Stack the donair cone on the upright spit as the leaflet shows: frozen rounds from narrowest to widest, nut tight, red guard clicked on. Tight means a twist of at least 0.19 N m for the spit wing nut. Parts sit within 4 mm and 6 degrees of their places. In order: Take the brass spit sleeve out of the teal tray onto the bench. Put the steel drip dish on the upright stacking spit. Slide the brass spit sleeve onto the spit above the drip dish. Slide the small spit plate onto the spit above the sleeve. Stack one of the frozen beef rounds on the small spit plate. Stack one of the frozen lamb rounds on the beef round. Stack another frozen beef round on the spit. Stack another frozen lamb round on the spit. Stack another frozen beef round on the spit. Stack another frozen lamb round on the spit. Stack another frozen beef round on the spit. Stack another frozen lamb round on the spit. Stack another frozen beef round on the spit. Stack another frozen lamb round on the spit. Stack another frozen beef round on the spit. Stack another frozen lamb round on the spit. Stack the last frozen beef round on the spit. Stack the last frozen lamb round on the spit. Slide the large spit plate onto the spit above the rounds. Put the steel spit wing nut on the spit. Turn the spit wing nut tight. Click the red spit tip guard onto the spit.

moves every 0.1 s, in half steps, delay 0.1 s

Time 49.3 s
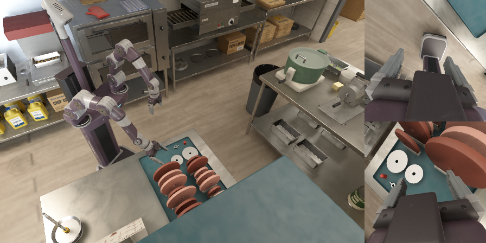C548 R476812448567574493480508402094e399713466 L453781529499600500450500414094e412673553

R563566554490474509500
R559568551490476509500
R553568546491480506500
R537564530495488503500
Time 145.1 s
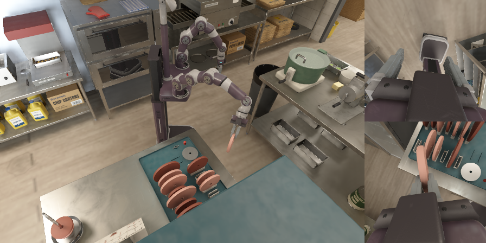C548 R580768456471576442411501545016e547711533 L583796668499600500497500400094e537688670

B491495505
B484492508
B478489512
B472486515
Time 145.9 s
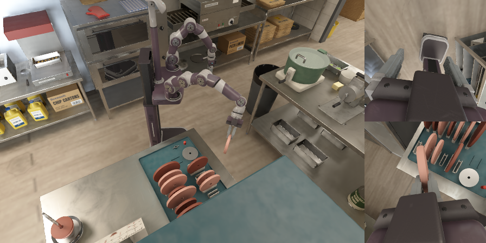C548 R573768453476576440407500537016e532711528 L557796665499600500506500400094e509688663

B448474529
B445472530
B442470532
L498498500 B440468534
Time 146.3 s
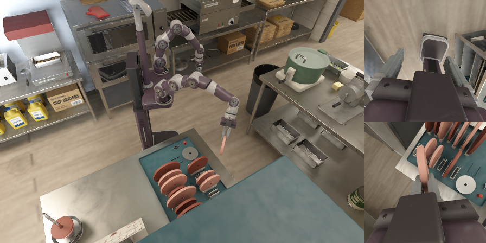C548 R564768451482576438404501528016e516711521 L528796660499600500515500401094e481688653

B438468535
B437467535
B436467535
B436467535
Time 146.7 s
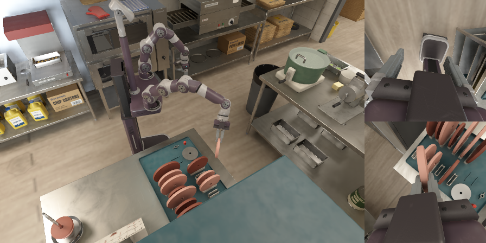C548 R554768446489576436402501518016e500711511 L497796650499600500526500403094e450688638

B437467535
B438468535
B440469534
B442470532
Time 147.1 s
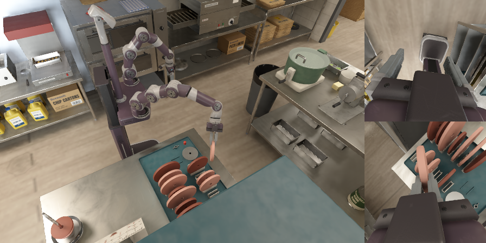C548 R546768441495576436400501508016e488711502 L470796639499600500535500406094e428688625

B445472530
B449474528
B453476526
B457479524
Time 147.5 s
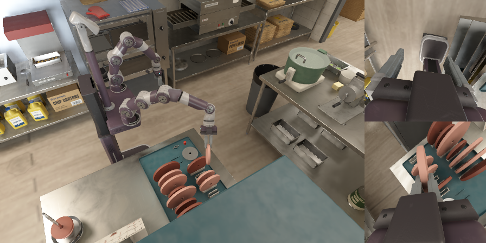C548 R538768435502576435400501498016e472711488 L442796624499600500544500410094e399688604

B462481521
B467483518
B473486515
B478490512
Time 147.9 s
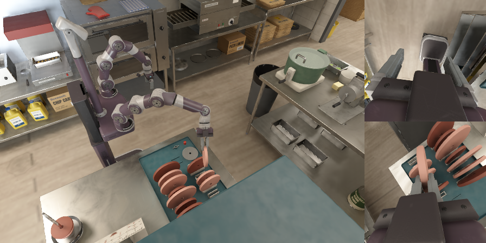C548 R534768432505576436400501493016e467711482 L429796615499600500549500413094e388688594

B484493509
B491495505
hold
hold
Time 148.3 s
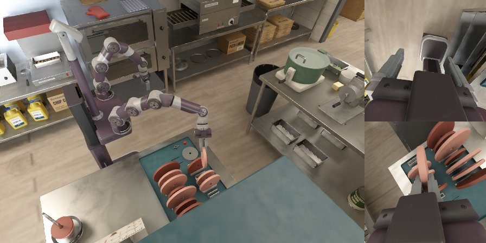C548 R533768430506576436400501491016e463711478 L423796611499600500550500414094e382688588

hold
hold
hold
hold
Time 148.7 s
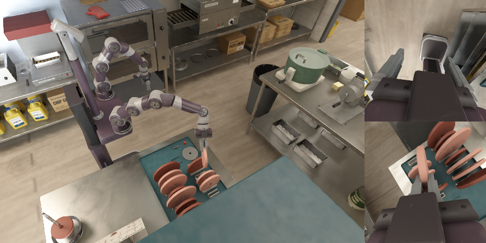C548 R533768430506576436400500491016e463711478 L423796612499600500550500414094e381688588

hold
hold
R471494476495510495500
R446490450489522490500
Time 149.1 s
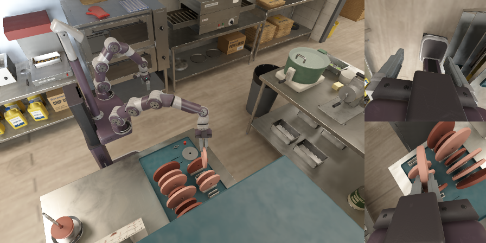C548 R531768428505575434400502494016e462709478 L423796612499600500550500414094e382688588

R430486435489530488500
R422486431486532487500
R420488430484532486500
R419488432484534486500
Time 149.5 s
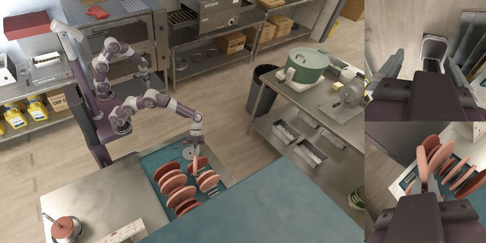C548 R516766413497568427402512516016e456704473 L423796612499600500550500414094e382688588

R417486433484534487500
R415486433484532487500
R413488436482532486500
R412488438482532486500
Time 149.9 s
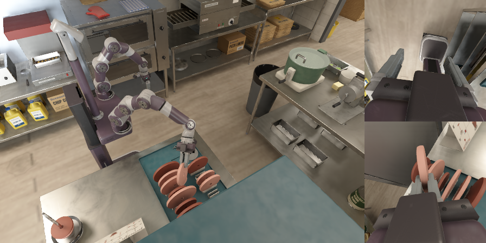C548 R498765398485561422411526537016e450700467 L423796612499600500550500414094e382688588

R410486440482530486500
R409486443480530487500
R405488444481532488500
R405488444480532487500
